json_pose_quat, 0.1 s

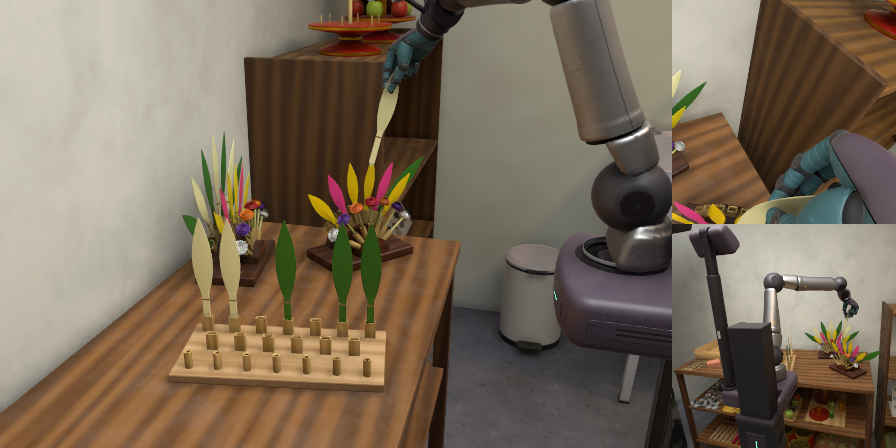R 512 -318 396, 24 23 -94, 61 -79 -4, 0, tips 17 43 122, 21 55 123, 4 53 120, -10 40 67, -22 39 60. Base. Camera 213 1055 619, 28 -89 -35, -96 -29 -1
{"arm": {"position": [0.512, -0.318, 0.396], "rotation": [0.073, -0.935, -0.313, -0.152], "gripper": 0.000, "thumb": [0.017, 0.043, 0.122], "index": [0.021, 0.055, 0.123], "middle": [0.004, 0.053, 0.120], "ring": [-0.010, 0.040, 0.067], "little": [-0.022, 0.039, 0.060]}, "base": [0.000, 0.000, 0.000]}

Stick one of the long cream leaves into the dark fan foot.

{"arm": {"position": [0.490, -0.388, 0.402], "rotation": [0.089, -0.906, -0.365, -0.195], "thumb": [0.019, 0.065, 0.111], "index": [0.020, 0.044, 0.118], "middle": [0.004, 0.044, 0.115], "little": [-0.021, 0.039, 0.060]}}
